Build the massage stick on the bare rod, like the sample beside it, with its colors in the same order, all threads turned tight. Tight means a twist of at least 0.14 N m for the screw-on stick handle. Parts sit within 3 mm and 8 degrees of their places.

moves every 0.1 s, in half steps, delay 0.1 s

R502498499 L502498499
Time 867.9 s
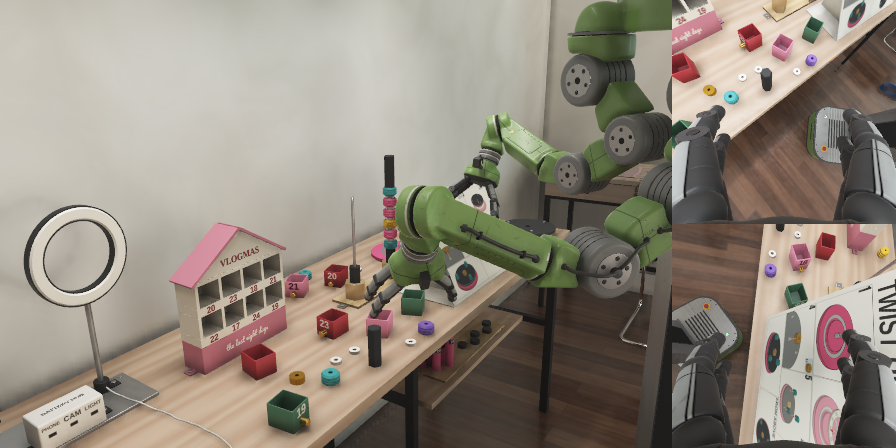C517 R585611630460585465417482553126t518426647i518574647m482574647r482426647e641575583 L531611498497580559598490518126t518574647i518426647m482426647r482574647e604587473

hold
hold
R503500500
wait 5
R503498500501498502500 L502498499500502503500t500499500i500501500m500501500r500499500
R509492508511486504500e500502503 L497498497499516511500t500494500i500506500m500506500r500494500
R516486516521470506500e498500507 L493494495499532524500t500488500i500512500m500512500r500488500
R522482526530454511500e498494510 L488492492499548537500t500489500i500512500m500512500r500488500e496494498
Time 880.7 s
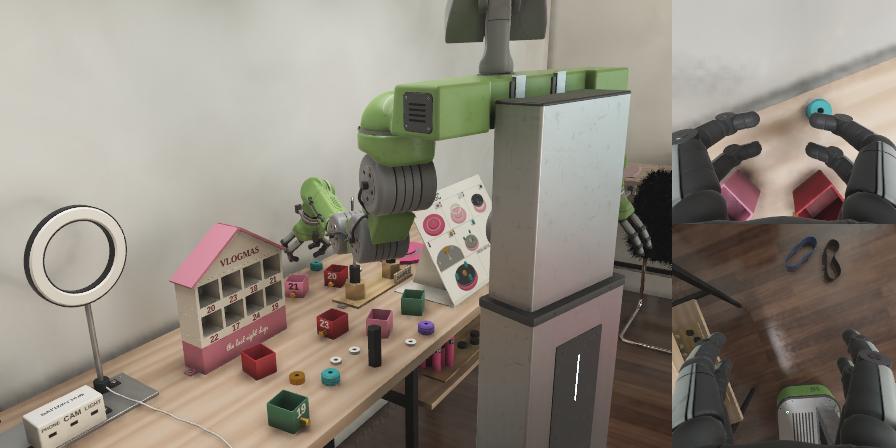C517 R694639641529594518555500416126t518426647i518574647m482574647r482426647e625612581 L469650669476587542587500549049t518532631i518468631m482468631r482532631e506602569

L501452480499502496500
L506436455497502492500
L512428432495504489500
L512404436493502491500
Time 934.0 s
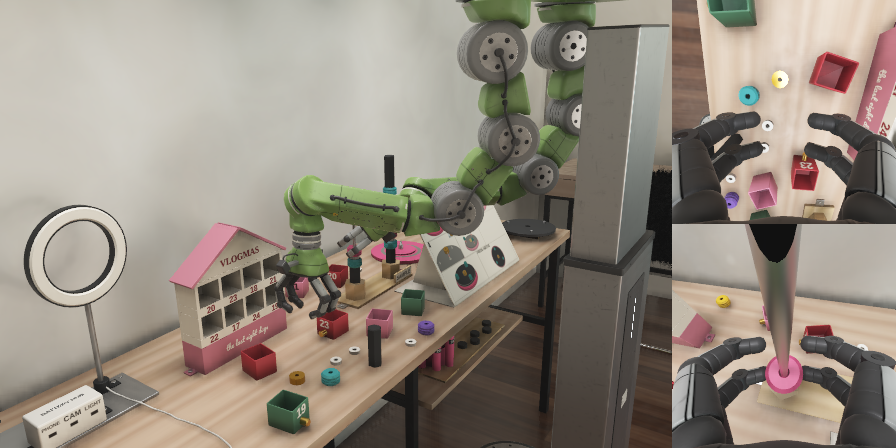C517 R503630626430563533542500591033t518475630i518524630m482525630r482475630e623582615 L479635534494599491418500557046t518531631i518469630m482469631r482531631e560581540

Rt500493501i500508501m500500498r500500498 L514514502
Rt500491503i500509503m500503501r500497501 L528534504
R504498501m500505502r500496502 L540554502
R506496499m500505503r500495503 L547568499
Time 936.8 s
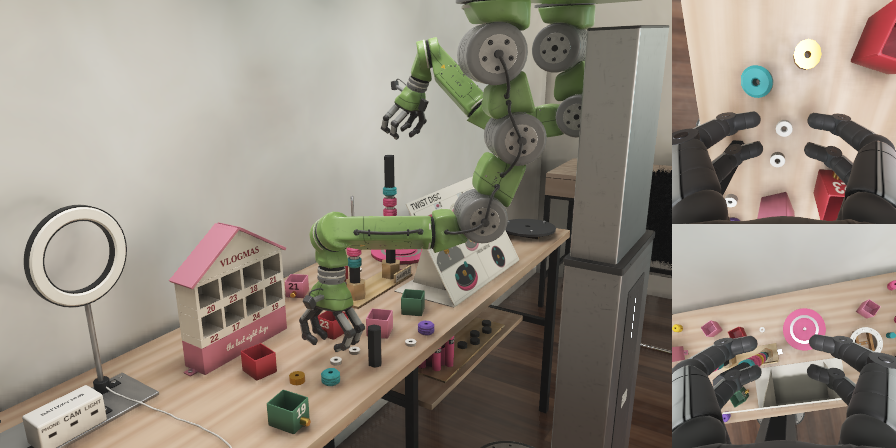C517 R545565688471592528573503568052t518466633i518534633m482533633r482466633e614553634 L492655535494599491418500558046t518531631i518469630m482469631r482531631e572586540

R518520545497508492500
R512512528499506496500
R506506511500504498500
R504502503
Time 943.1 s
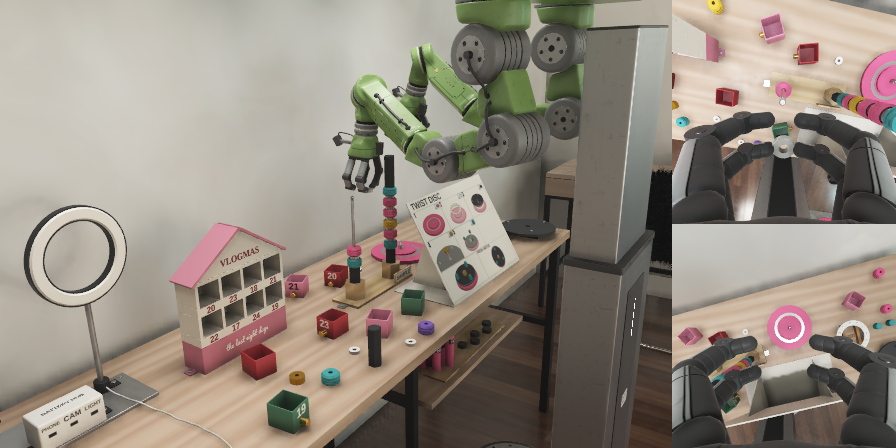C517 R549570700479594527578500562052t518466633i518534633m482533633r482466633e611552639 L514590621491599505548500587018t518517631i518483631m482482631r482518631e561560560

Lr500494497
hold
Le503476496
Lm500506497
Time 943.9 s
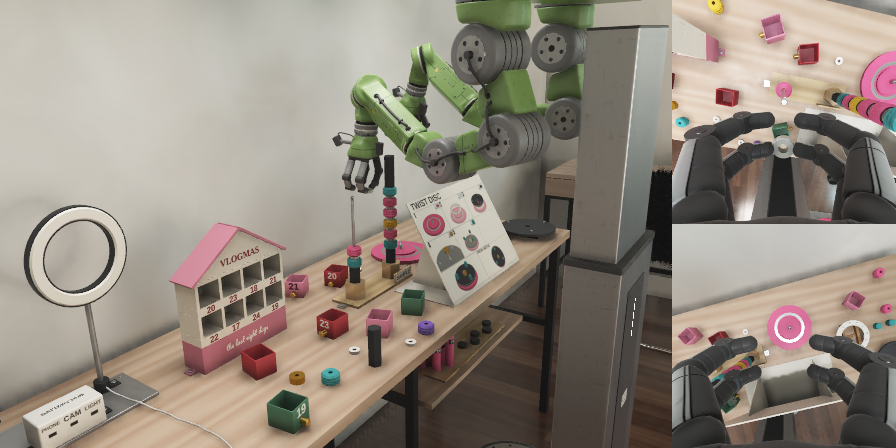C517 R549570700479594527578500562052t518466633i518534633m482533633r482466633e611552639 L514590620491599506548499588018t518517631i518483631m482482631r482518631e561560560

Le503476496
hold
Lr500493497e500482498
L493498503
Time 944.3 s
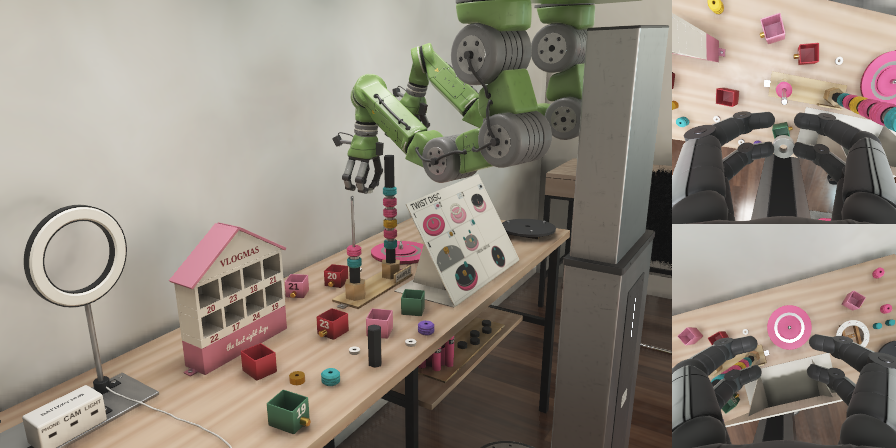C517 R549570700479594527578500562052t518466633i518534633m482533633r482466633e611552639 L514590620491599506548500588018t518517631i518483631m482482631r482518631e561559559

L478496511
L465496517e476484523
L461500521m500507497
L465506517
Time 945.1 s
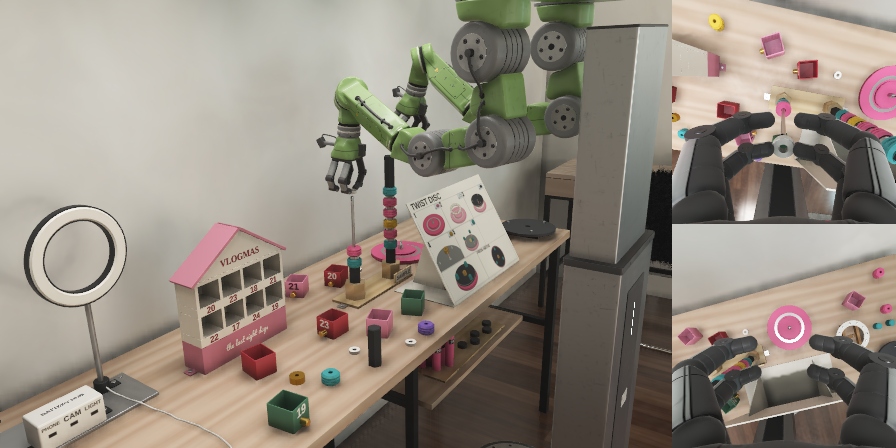C517 R549570700479594527578500562052t518466633i518534633m482533633r482466633e612552639 L503592626491599505548500588018t518517631i518483631m482482631r482518631e554557566

L500510498
L500512498
L500514498
L500510498
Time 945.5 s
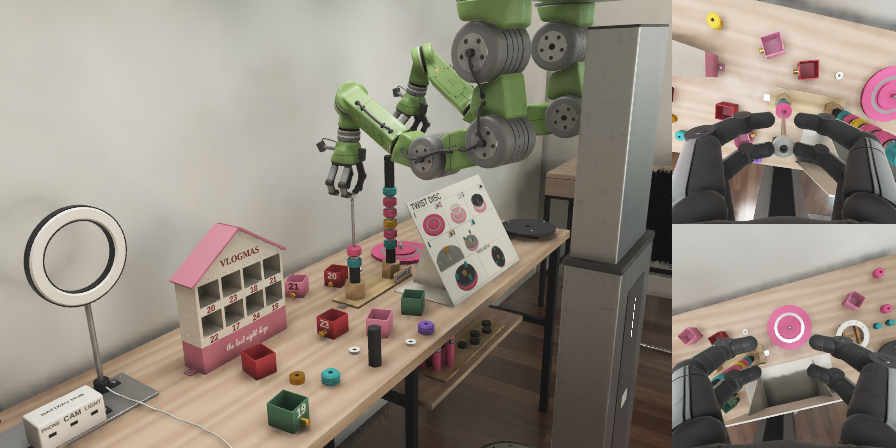C517 R549570700479594527578500562052t518466633i518534633m482533633r482466633e612552639 L503595626491599506548500588018t518517631i518483631m482482630r482518631e554559566

Lr500492497
Lm500508497
hold
hold
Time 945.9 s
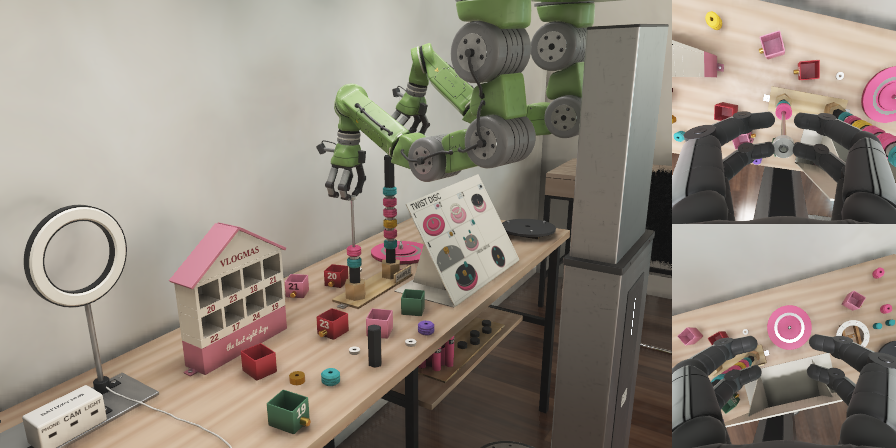C517 R549570700479594527578500562052t518466633i518534633m482533633r482466633e612552639 L503596626491599506548500588018t518517631i518483631m482482630r482518631e554560566

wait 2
L502498498
hold
L502498498
Lr500492496
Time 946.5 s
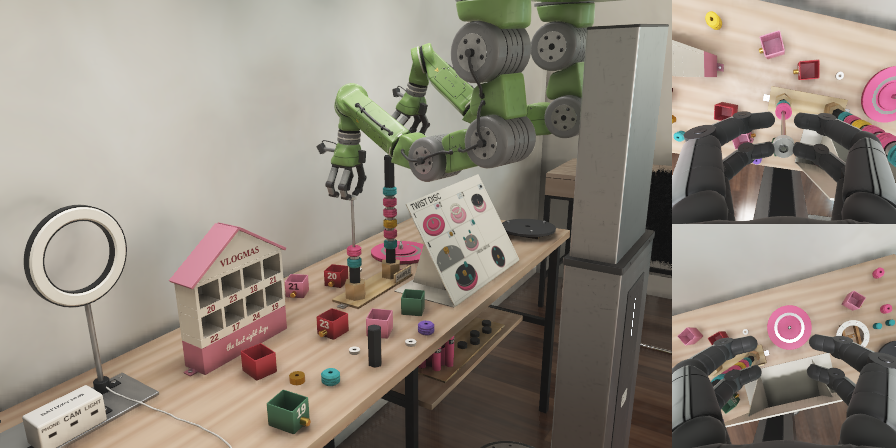C517 R549570700479594527578500562052t518466633i518534633m482533633r482466633e612552639 L503596626491599506548500588018t518517631i518483631m482482631r482518631e554560566

hold
hold
L502508498500502502500m500508496
L502518498501502504500
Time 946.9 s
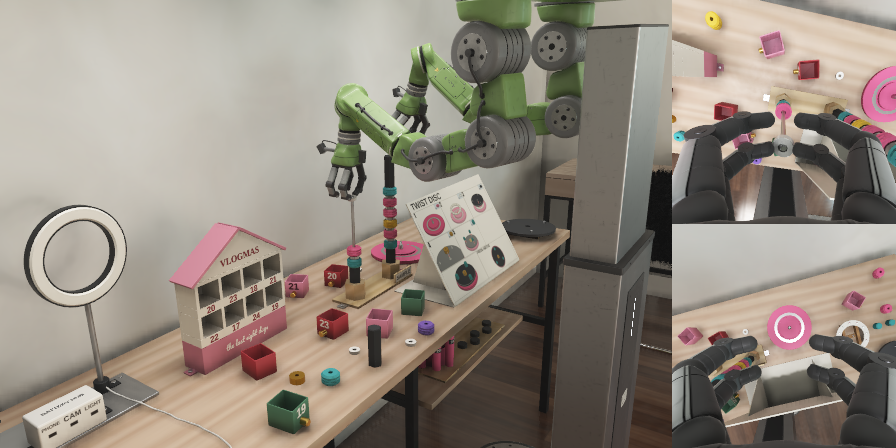C517 R549570700479594527578500562052t518466633i518534633m482533633r482466633e612552639 L503596626491599506548500587018t518517631i518483631m482482631r482518631e554560566

L502524498506500511500
L503524496510498518500
L505522495513500524500
L505522495516500529500
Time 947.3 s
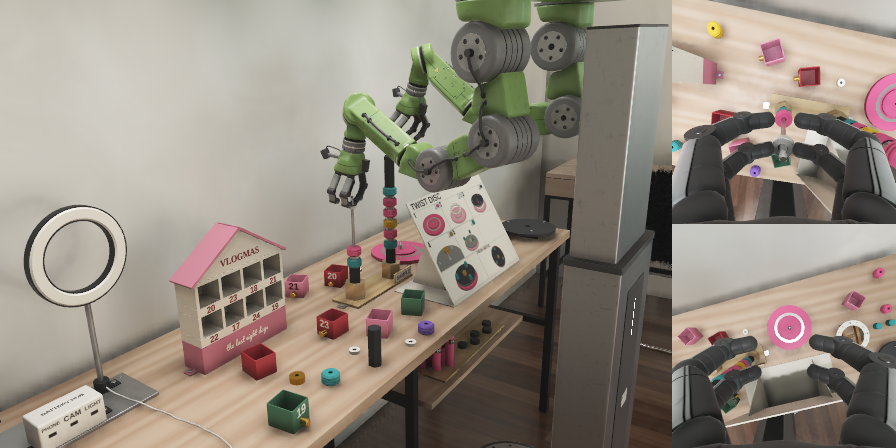C517 R549570700479594527578500562052t518466633i518534633m482533633r482466633e612552639 L503602626479597512549500587018t518517631i518483631m482482631r482518630e560567560

L505522497516500529500m500508495
L505522497516500529500
L505518497516500529500
L507520497516500529500m500509496
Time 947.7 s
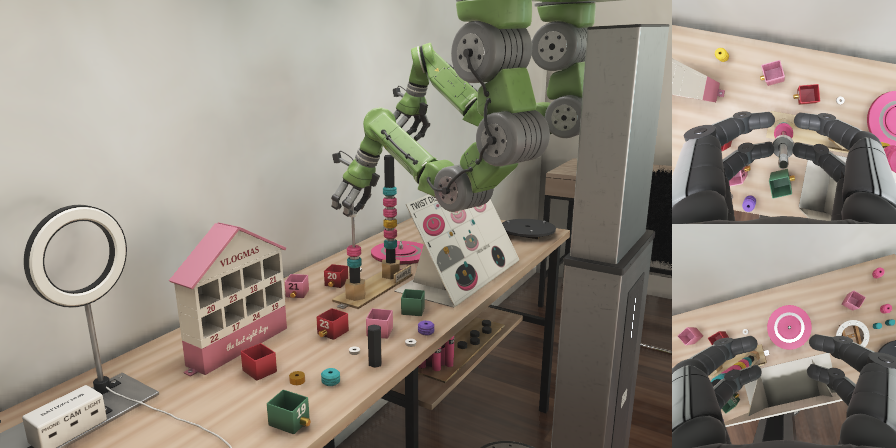C517 R549570700479594527578500562052t518466633i518534633m482533633r482466633e612552639 L503606626459588523549500587018t518517631i518483631m482482630r482518631e568575550

L505520495516500529500m500509496
L505522495518500529500
L507524495518500529500
L507528495516500529500
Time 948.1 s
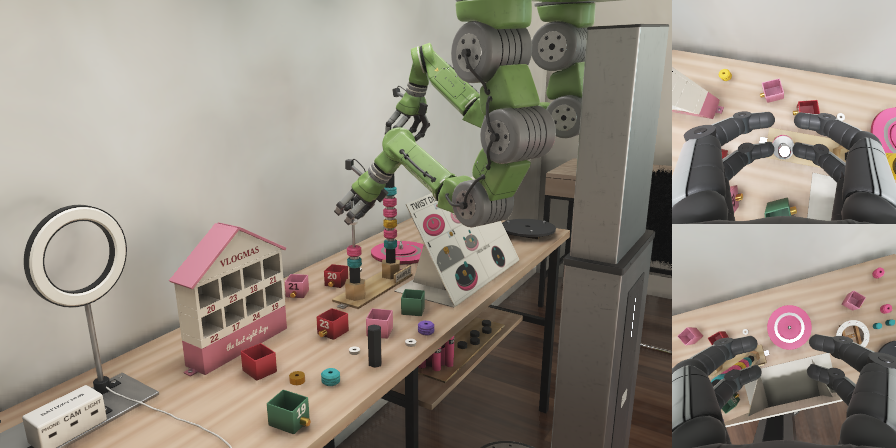C517 R549570700479594527578500562052t518466633i518534633m482533633r482466633e612552639 L503610626444577531548500588018t518517631i518483631m482482630r482518631e574579542

L505538497512500526500
L504550499511502520500
L502552498506502511500
L502546498
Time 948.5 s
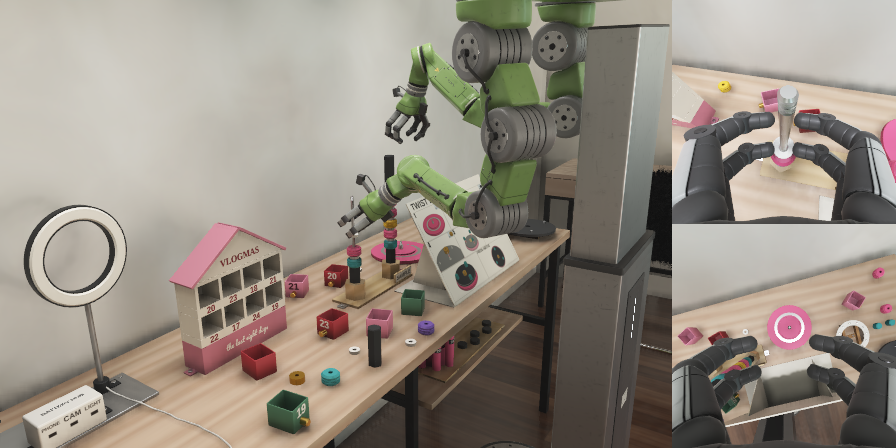C517 R549570700479594527578500562052t518466633i518534633m482533633r482466633e612552639 L504620626432563538549500587018t518517631i518483631m482482630r482518631e579583532

L502532498
L500520498
L500510498
hold
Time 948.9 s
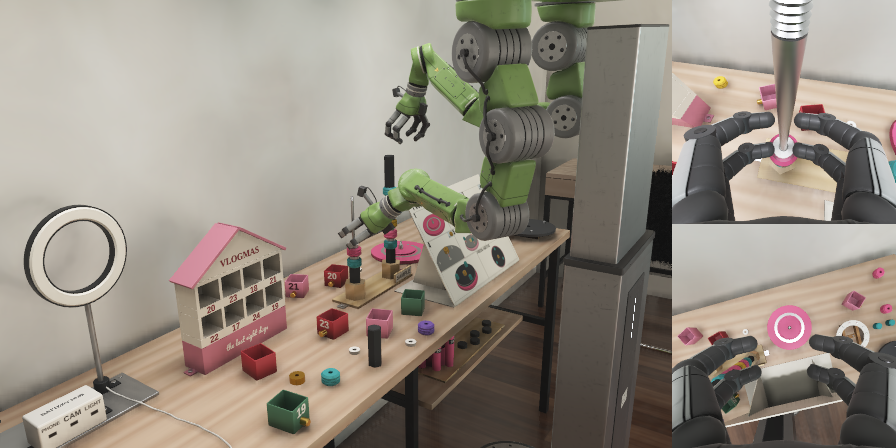C517 R549570700479594527578500562052t518466633i518534633m482533633r482466633e612552639 L504625626432563538549500587018t518517631i518483631m482482630r482518630e579583532

hold
Lt500502500i500498500m500507496r500494497
Lt500508500i500492500m500501497r500501497
Lt500513500i500487500m500493498r500508498
Lt500512501i500487501m500488500r500513500
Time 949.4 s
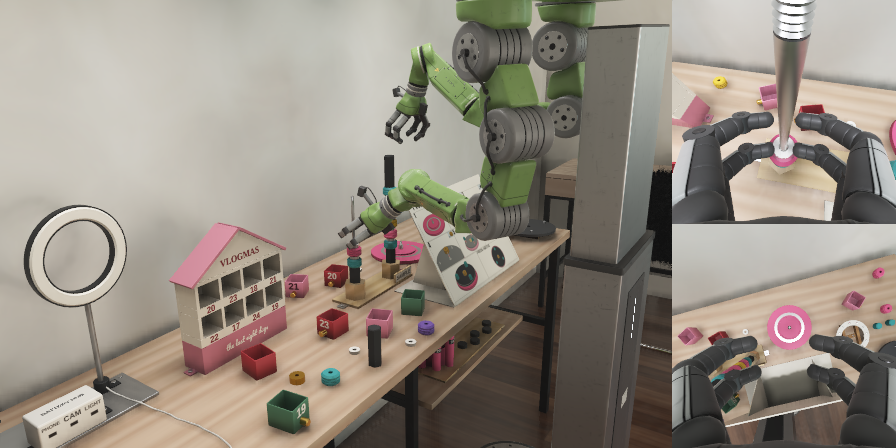C517 R549570700479594527578500562052t518466633i518534633m482533633r482466633e612552639 L504625626432563538549500587028t518522631i518479631m482482629r482518629e579583532

L502498498m500487502r500513502
Lm500491502
Lm500495502r500504502
hold
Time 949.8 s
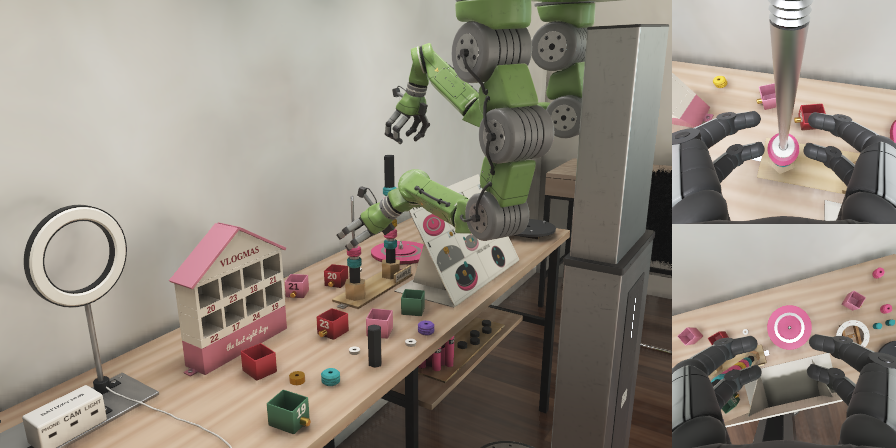C517 R549570700479594527578500562052t518466633i518534633m482533633r482466633e612552639 L504625626432563538549500587048t518532632i518468632m482469630r482531630e579583532

hold
L509488493
L520472489
L518448490499500496500
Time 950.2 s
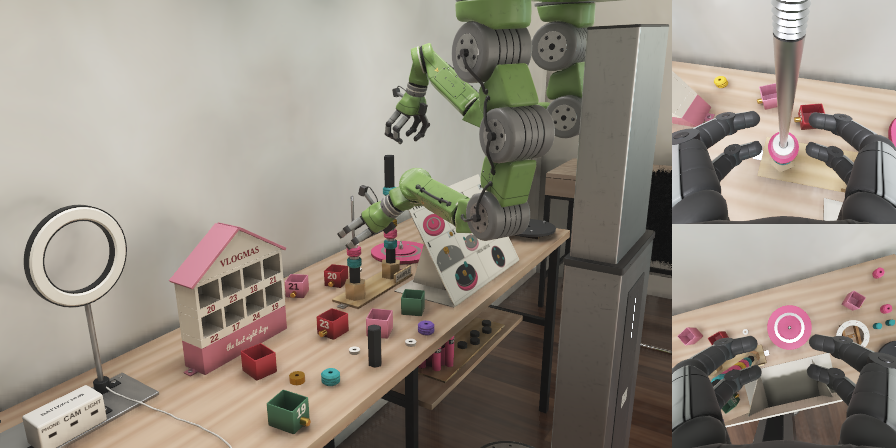C517 R549570700479594527578500562052t518466633i518534633m482533633r482466633e612552639 L506622625432563538549500587048t518532632i518468632m482468631r482533631e579583530

L507428497497498492500
L483414508496496489500
L459410520494496485500
L436412523492498483500
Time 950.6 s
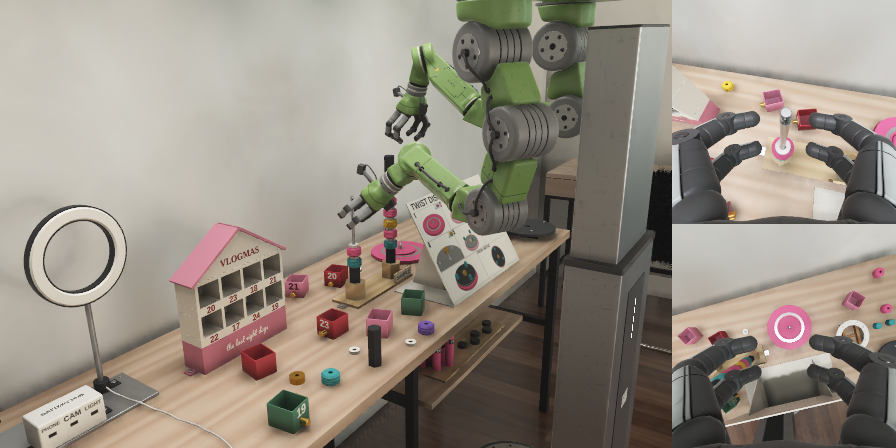C517 R550570699479594527578500562052t518466633i518534633m482533633r482466633e612552639 L504608625436568535548499588048t518532632i518468632m482468631r482533632e578581533

L427418516491498480500
L427428487489496476500
L432440452488496474500
L442456425488496474500
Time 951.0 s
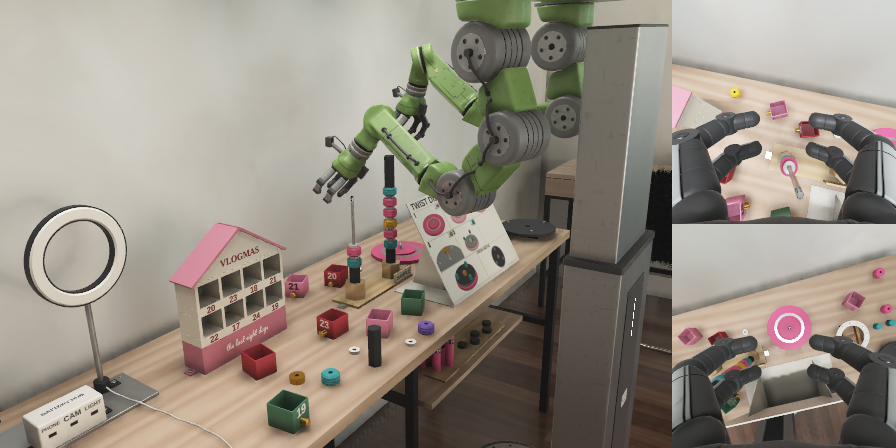C517 R549570700479594526578500562052t518466633i518534633m482533633r482466633e612552639 L487591624449581528545498589048t518532632i518468632m482468631r482533632e564573553

L454470414485498476500
L460480427485498476500
L461482446485498478500
L466486467488498484500
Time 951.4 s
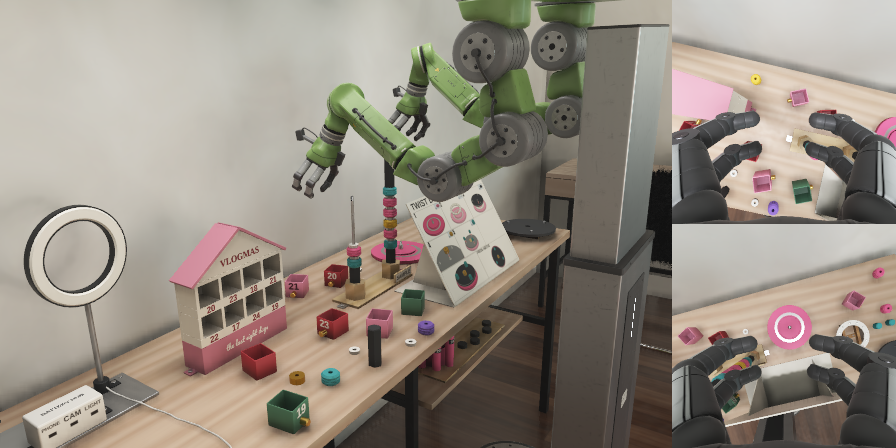C517 R550570699479594527578500562052t518466633i518534633m482533633r482466633e612552639 L478586608464591519544498590048t518532632i518468632m482468631r482533632e554566555

L476490482492498489500
L489494490
hold
L505500497498500500500
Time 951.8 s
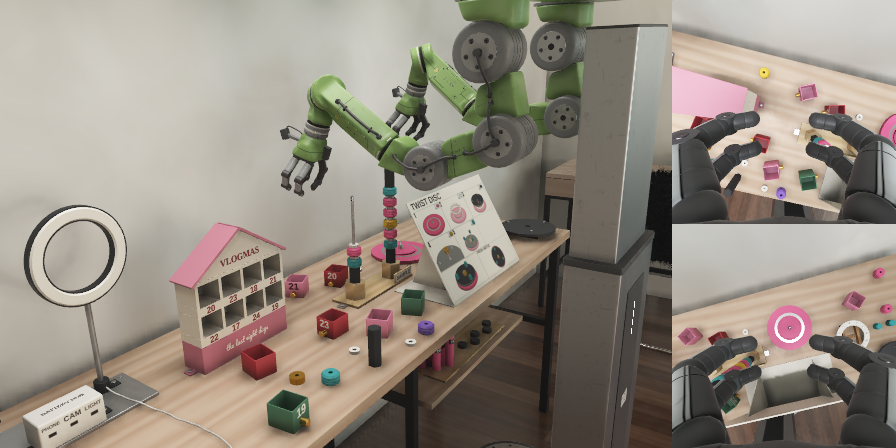C517 R549570700479594527578500562052t518466633i518534633m482533633r482466633e612552639 L475585606469594515543499590048t518532632i518468632m482468631r482533632e550562557

hold
hold
hold
hold
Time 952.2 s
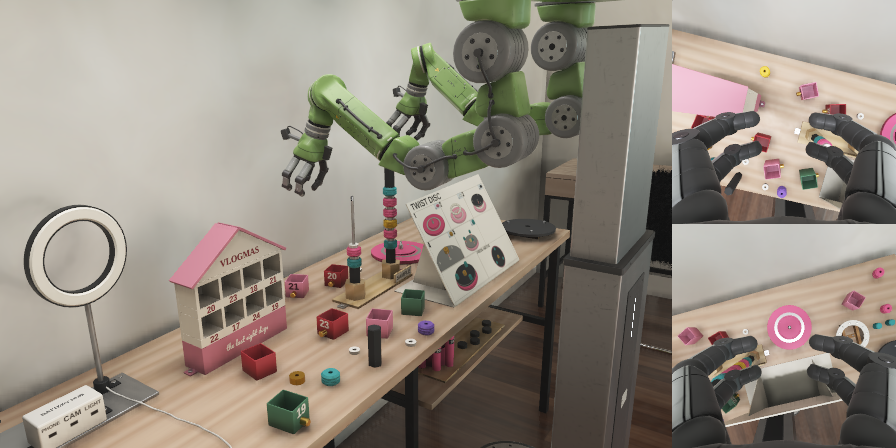C517 R549570700479594527578500562052t518466633i518534633m482533633r482466633e612552639 L475585606469594515543500590048t518532632i518468632m482468631r482533632e550562557

hold
L502498500
hold
hold
hold
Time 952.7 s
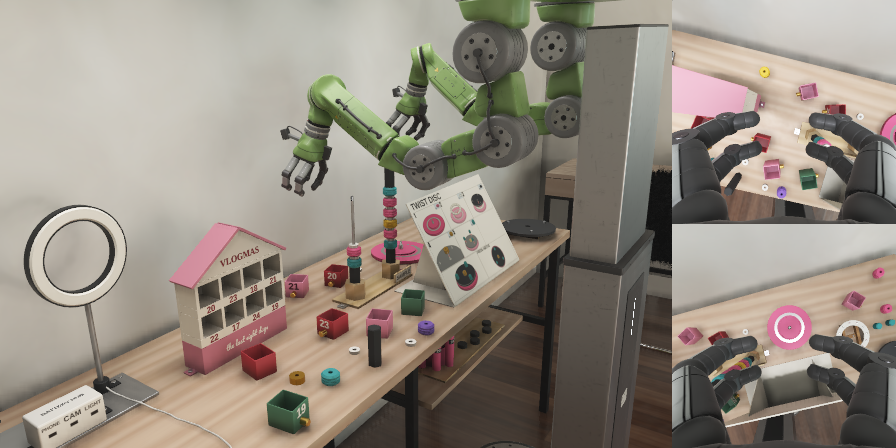C517 R549570700479594527578500562052t518466633i518534633m482533633r482466633e612552639 L475585606469594515543500590048t518532632i518468632m482468631r482533632e550562557

hold
B500506492
B500518476
B501532458
B502542446
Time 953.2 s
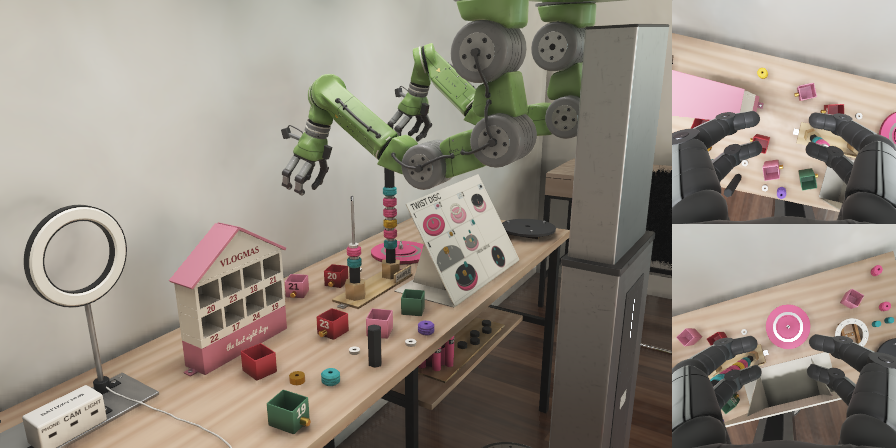C517 R552571700479594527580500560052t518466633i518534633m482533633r482466633e612552637 L475585609469594515546501589048t518532632i518468632m482468631r482533632e548562557

B503546441
B503544443
B502536453
B501523468
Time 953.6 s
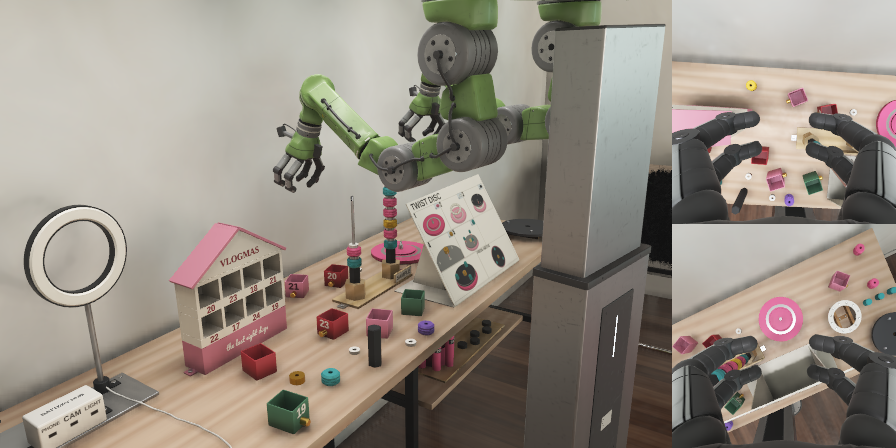C517 R562570694485594531590499544052t518466633i518534633m482533633r482466633e611552622 L469585618473594521561500579048t518532632i518468632m482468631r482533632e532562556

B501509487
hold
hold
hold
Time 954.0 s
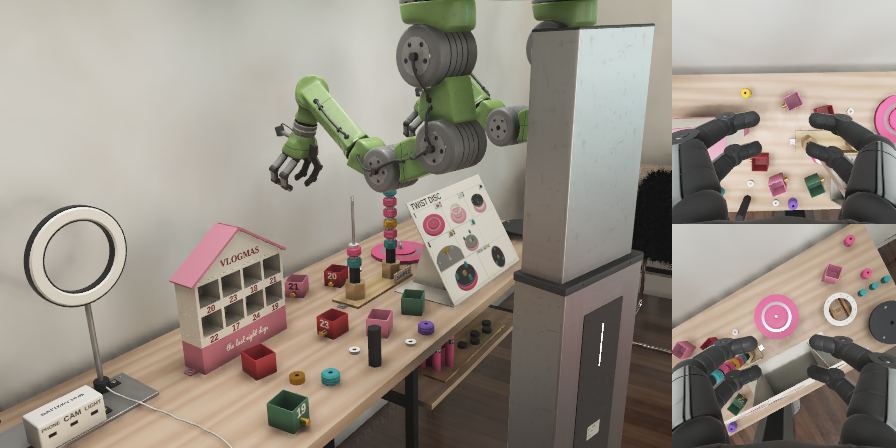C517 R565570695486594531591500541052t518466633i518534633m482533633r482466633e611552620 L470585623474594522564500577048t518532632i518468632m482468631r482533632e531562557

hold
L493502491
hold
hold
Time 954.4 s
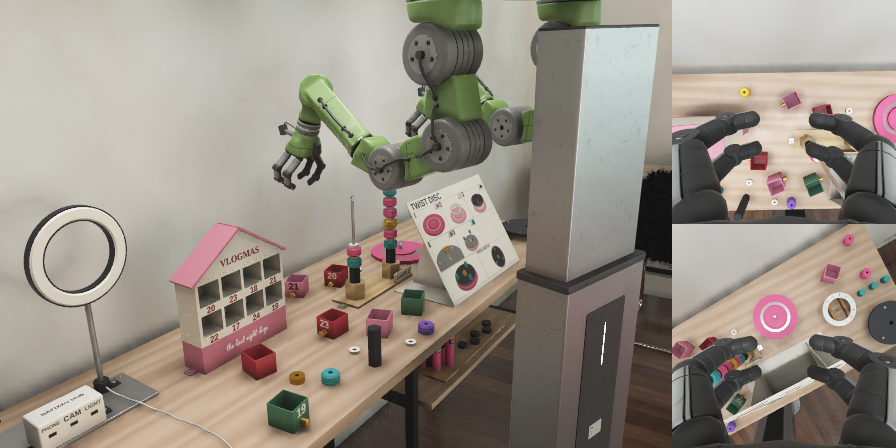C517 R566570694486594531591500541052t518466633i518534633m482533633r482466633e611552620 L470585623474594522564500577048t518532632i518468632m482468631r482533632e531562556

hold
hold
R504500500 L504498500
R502508498e498510502 L502508498e498510502
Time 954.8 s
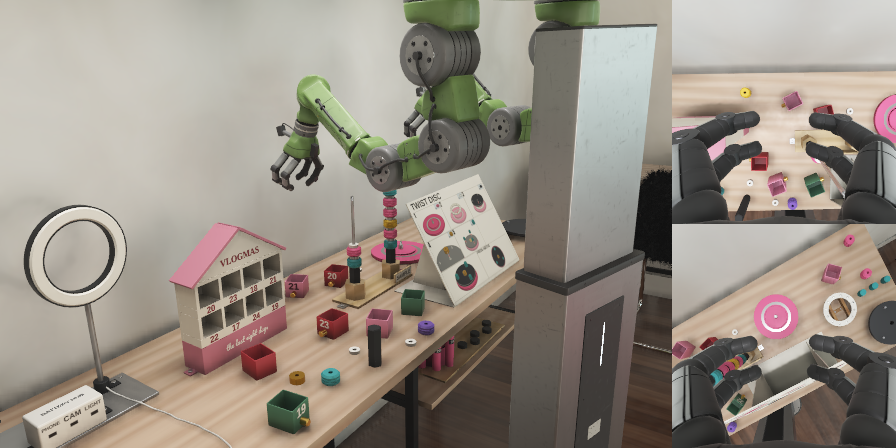C517 R565570694486594531591500541052t518466633i518534633m482533633r482466633e610552620 L470585622474594522564500577048t518532632i518468632m482468631r482533632e530562556

R500524496e498526502 L500526496e498526502
R500540496e500540500 L500542496e500540500
R500550498e500548500 L500550498e500546500
R502554500e500552500 L502552500e500550500
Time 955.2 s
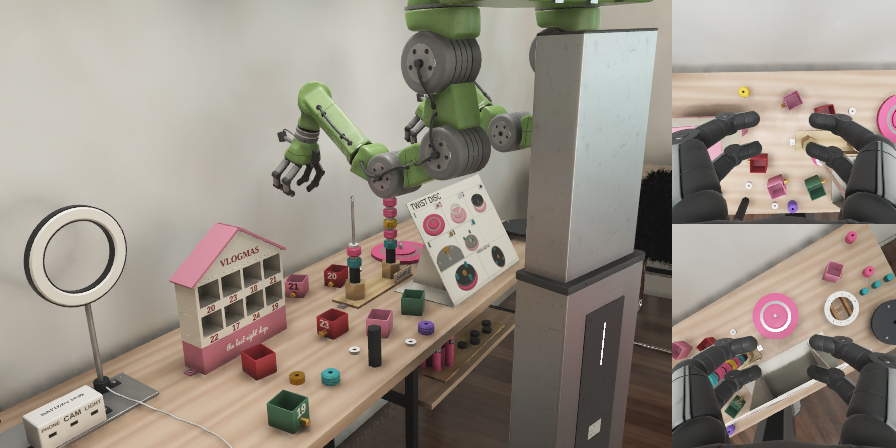C517 R565575694486594531591500541052t518466633i518534633m482533633r482466633e611557620 L470590622474594522564500577048t518532632i518468632m482468631r482533632e531567556

R502548500e500548500 L502548500e500548500
R502540498e498542502 L502540498e498544502
R502536498e498540502 L502536498e498540502
R502528498e498534504 L502528498e496534504
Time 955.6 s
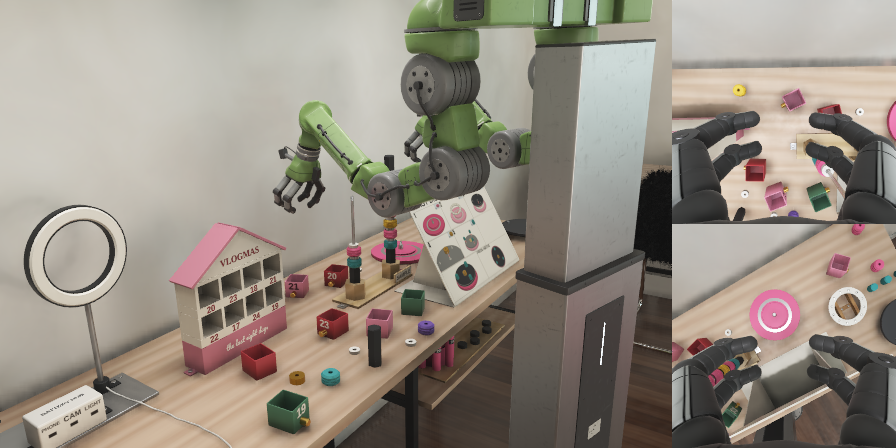C517 R565586694486594531591500541052t518466633i518534633m482533633r482466633e611567620 L470601622474594522564500577048t518532632i518468632m482468631r482533632e531577556

R502512498e496520504 L502514498e496520504
hold
hold
L502500498
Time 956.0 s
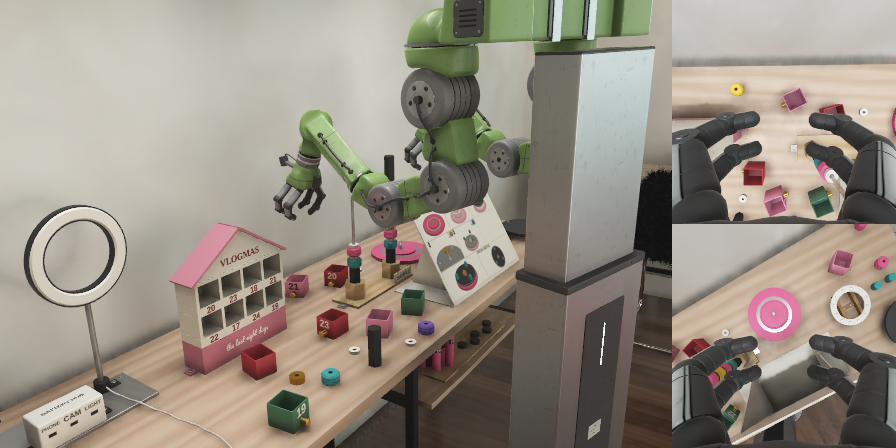C517 R565590694486594531591500541052t518466633i518534633m482533633r482466633e610572620 L470605622474594522564500577048t518532632i518468632m482468631r482533632e530582556

hold
L500502500500498500500
L489518505500490500500
L475538513498478502500
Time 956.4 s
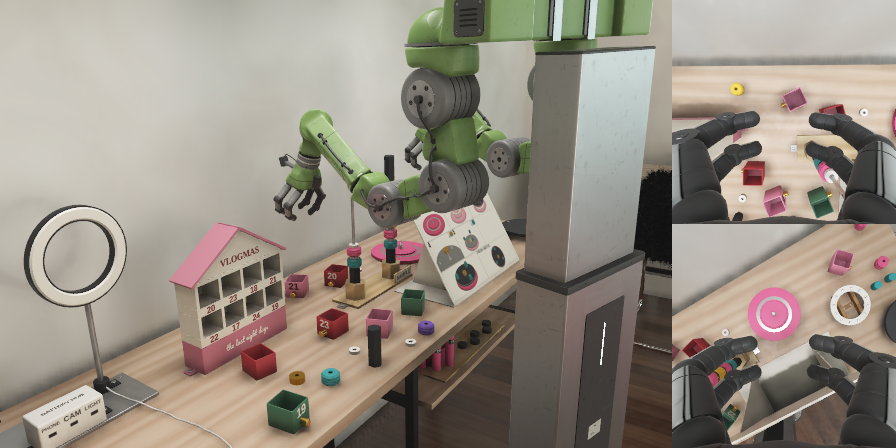C517 R565590694486594531591500541052t518466633i518534633m482533633r482466633e610572620 L470605623474594521563500578048t518532632i518468632m482468631r482533632e530582556

L458560519498468504500
L446576520498460504500
L437588515501458506500
L430592508501458508500
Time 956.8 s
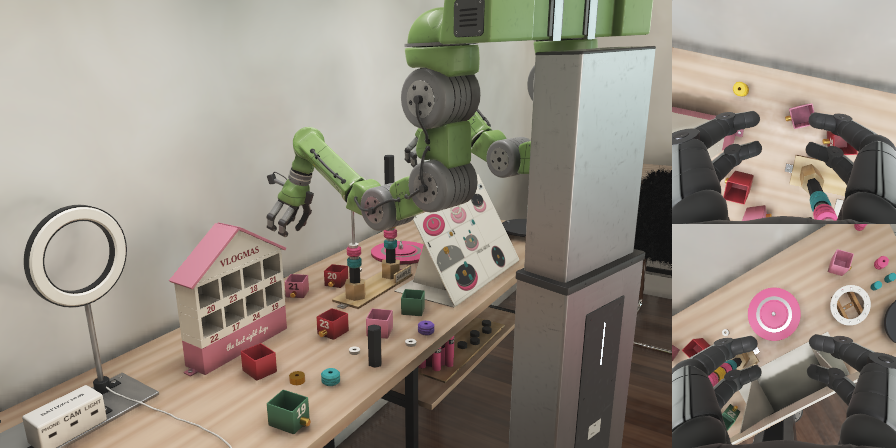C517 R565590694486594531591500541052t518466633i518534633m482533633r482466633e610572620 L458622627467594511539503592048t518532632i518468632m482468631r482533632e526586563

L425590494501458508500
L421582478503460510500
L421566458503458512500
L423546442503456512500
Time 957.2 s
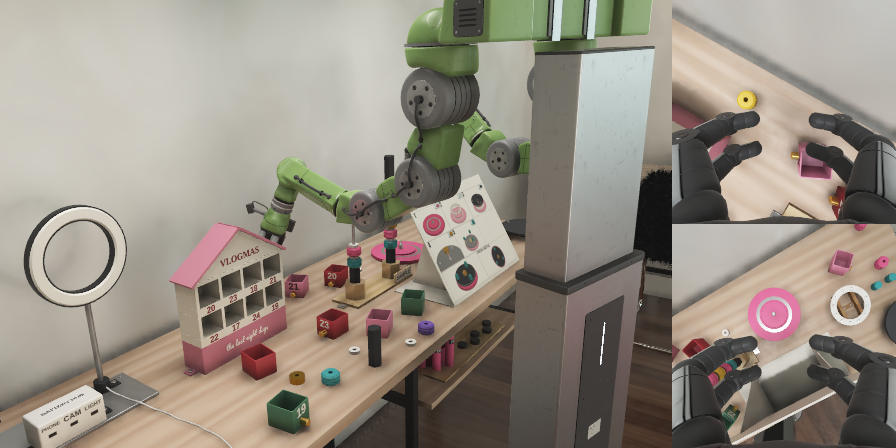C517 R565590694486594531591500541052t518466633i518534633m482533633r482466633e610572620 L441640623460592500508504600048t518532632i518468632m482468631r482533632e519588566

L434524433503458512500
L446514431503464512500
L464518444503472510500
L477528458503480508500
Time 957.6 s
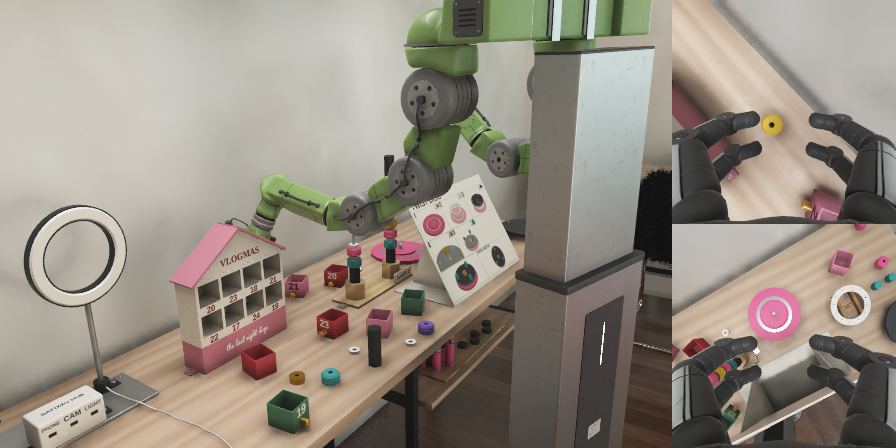C517 R565590694486594531591500541052t518466633i518534633m482533633r482466633e610572620 L429645609455589491482501598048t518532632i518468632m482468631r482533632e515589564

L487532475501488506500
L495530487500494504500
L499522494
L502514498
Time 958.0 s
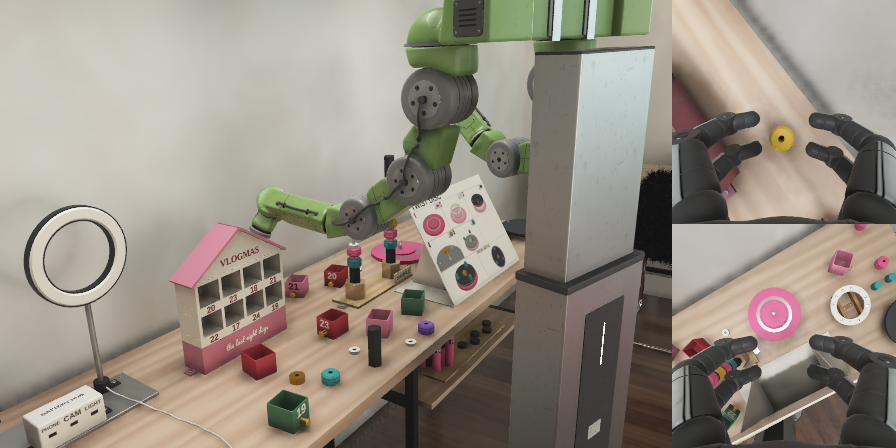C517 R565590694486594531591500541052t518466633i518534633m482533633r482466633e610572620 L427651606453588488476500597048t518532632i518468632m482468631r482533632e515590563

hold
hold
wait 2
L502500498
L502498498
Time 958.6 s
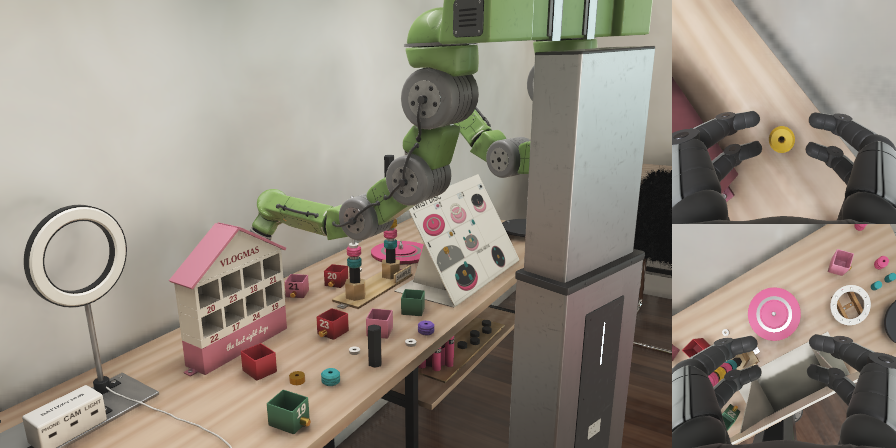C517 R565590694486594531591500541052t518466633i518534633m482533633r482466633e610572620 L427652606453588488476500597048t518532632i518468632m482468631r482533632e515590563

hold
hold
hold
L500516496
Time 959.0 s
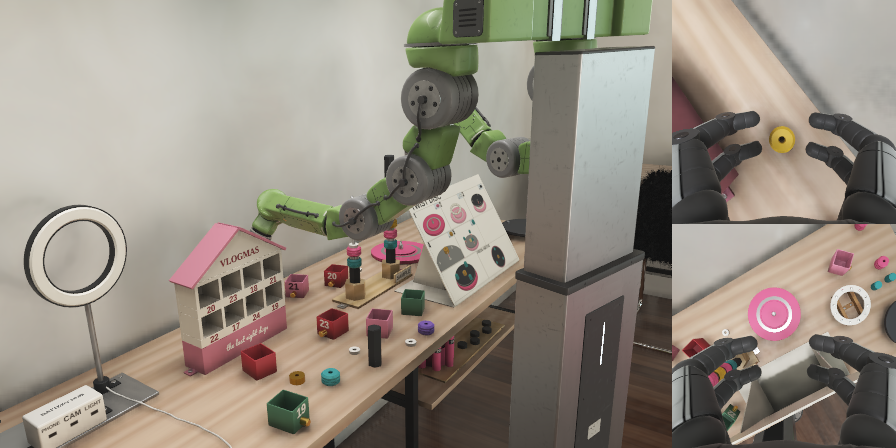C517 R565590694486594531591500541052t518466633i518534633m482533633r482466633e610572620 L427652606453588488476500597048t518532632i518468632m482468631r482533632e515590563

L497534494
L498546496
L498550498
L500542498
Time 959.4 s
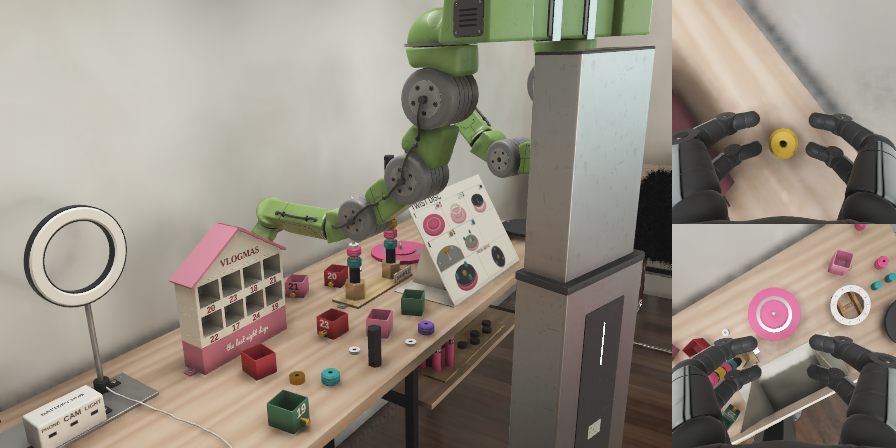C517 R565590694486594531591500541052t518466633i518534633m482533633r482466633e610572620 L426660605453588488476500597048t518532632i518468632m482468631r482533632e513591564

L502524498
L502508500
L504502498
hold
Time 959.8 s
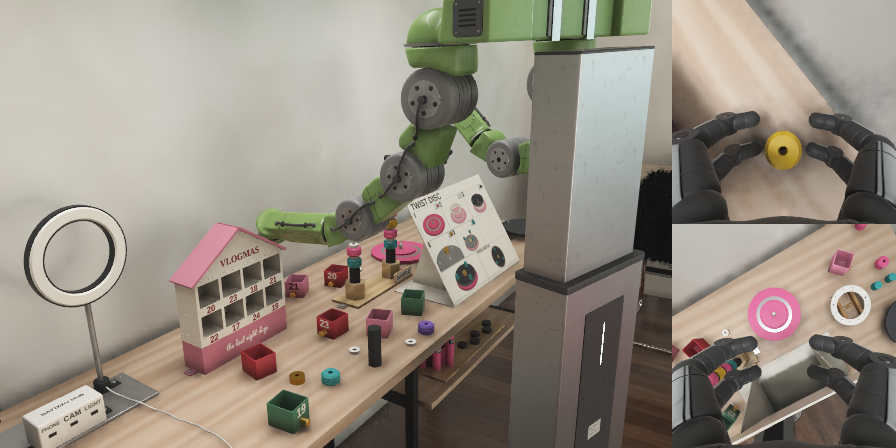C517 R565590694486594531591500541052t518466633i518534633m482533633r482466633e610572620 L426665605453588488476500597048t518532632i518468632m482468631r482533632e513591564

hold
Lt500498499i500502499m500502499r500497499
Lt500496499i500505499m500504499r500495499
L502498500t500496499
Lt500496500i500505500m500505500r500495500
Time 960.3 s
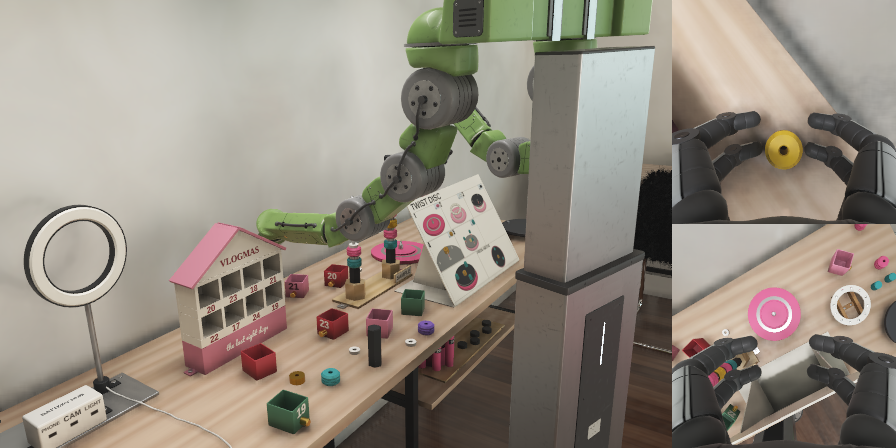C517 R565590694486594531591500541052t518466633i518534633m482533633r482466633e610572620 L426665605453588488476500597043t518529631i518471631m482470631r482529631e513591564

Lt500498500i500502500m500501500r500498500
Lt500496498i500504498m500504498r500495498
Lt500501500i500501500m500501500r500499500
Lt500499500i500504499m500504499r500496499
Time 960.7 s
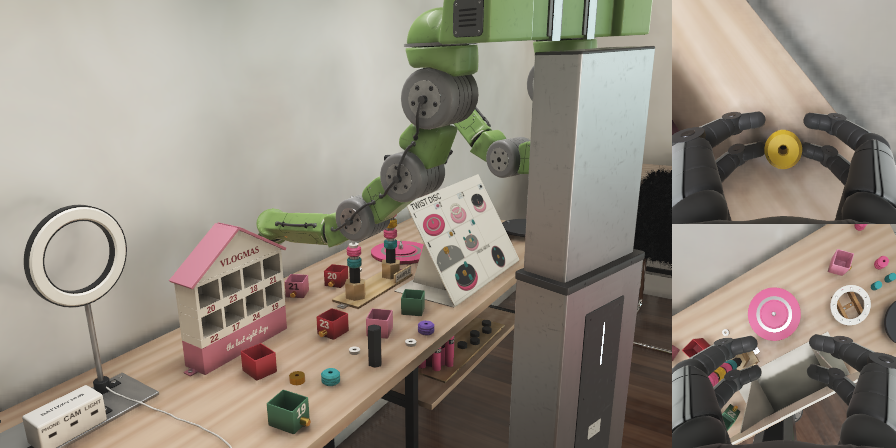C517 R565590694486594531591500541052t518466633i518534633m482533633r482466633e610572620 L426665605453588488476500597035t518525630i518475630m482473630r482526630e513591564

Lt500498499i500506498m500507498r500493498
Lt500496498i500508497m500509497r500491497
Li500505498r500492497
L502490498t500501502i500495503m500501501r500500501
